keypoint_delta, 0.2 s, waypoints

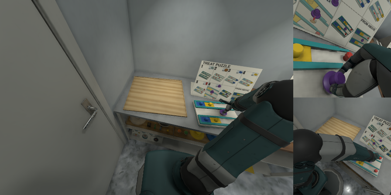R 581 612 393, 0 100 0, 74 0 67, 13, tips 15 26 124, 15 64 126, 7 45 65. Base. Camera 678, 0 76 65, 100 0 0

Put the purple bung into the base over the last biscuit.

R500505500510500509490500491t501508498i501493498m500500500 B500500500
